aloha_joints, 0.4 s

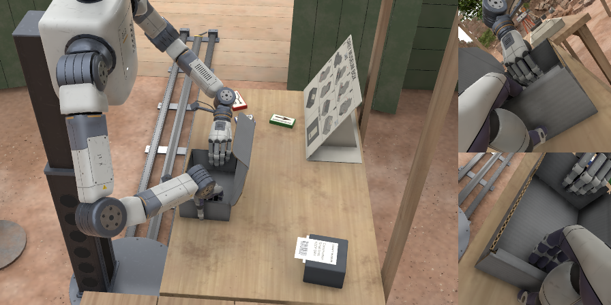R joints 9 39 -52 103 50 -53 -41, 330 -121 819, -1 -12 -99, 14 98 -12, 39, tips 15 19 124, 20 72 124, 4 74 125, -12 75 122, -28 77 109. L joints 12 40 -53 84 116 -49 -104, 345 92 835, -2 -45 -89, 4 89 -45, 13, tips 16 -34 123, 20 -61 126, 4 -63 125, -12 -65 121, -28 -69 109. Torso joints 880. Base. Camera 484 -1335 2134, -5 75 -66, 100 6 0
[0.214, 0.698, -0.921, 1.462, 2.019, -0.858, -1.816, 0.14, 0.016, -0.034, 0.123, 0.020, -0.061, 0.126, 0.004, -0.063, 0.125, -0.012, -0.065, 0.121, -0.028, -0.069, 0.109, 0.149, 0.682, -0.905, 1.797, 0.876, -0.927, -0.720, 0.40, 0.015, 0.019, 0.124, 0.020, 0.072, 0.124, 0.004, 0.074, 0.125, -0.012, 0.075, 0.122, -0.028, 0.077, 0.109, 0.880, 0.000, 0.000, 0.000]

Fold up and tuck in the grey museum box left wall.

[0.212, 0.670, -0.905, 1.394, 2.042, -0.887, -1.865, 0.00, 0.018, -0.057, 0.113, 0.020, -0.044, 0.119, 0.004, -0.056, 0.122, -0.012, -0.062, 0.121, -0.027, -0.067, 0.109, 0.151, 0.668, -0.919, 1.759, 0.848, -0.943, -0.716, 0.45, 0.015, 0.019, 0.124, 0.022, 0.079, 0.127, 0.003, 0.074, 0.125, -0.012, 0.075, 0.122, -0.027, 0.077, 0.109, 0.878, 0.000, 0.000, 0.000]
